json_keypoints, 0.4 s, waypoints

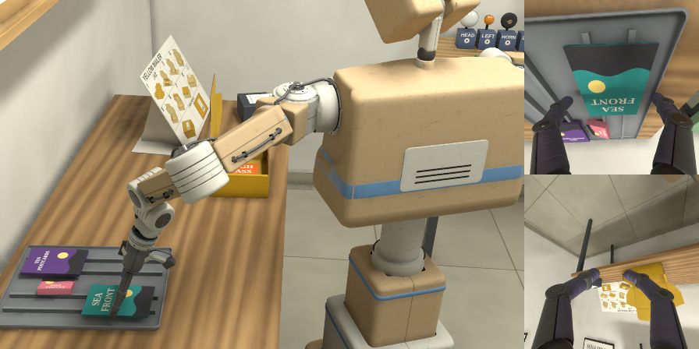R 378 -208 205, 50 40 -77, -63 78 0, 36, tips 0 -26 146, 0 26 147. L 53 663 44, 10 36 -93, -96 28 1, 118, tips 0 67 146, 0 -67 147. Base. Camera -1209 725 1048, 83 -26 -49, -28 -96 3
{"right": {"points": [318.3, -256.5, 296.9, 395.7, -229.8, 204.9, 360.9, -186.5, 204.9], "thumb": [0.0, -26.1, 146.3], "index": [0.0, 26.1, 146.8]}, "left": {"points": [41.3, 620.1, 155.2, -13.2, 681.9, 44.1, 119.3, 643.8, 43.4], "thumb": [0.0, 67.4, 146.4], "index": [0.0, -67.1, 146.6]}, "base": [0.0, 0.0, 0.000]}

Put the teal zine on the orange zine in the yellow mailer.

{"right": {"points": [318.3, -256.4, 296.9, 395.9, -229.9, 204.9, 360.8, -186.2, 204.9], "thumb": [0.0, -26.3, 146.3], "index": [0.0, 26.4, 146.9]}, "left": {"points": [40.4, 620.9, 133.4, -12.3, 683.9, 21.9, 119.7, 643.6, 22.2], "thumb": [0.0, 68.2, 145.6], "index": [0.0, -67.2, 146.5]}, "base": [-0.1, 0.2, 0.000]}
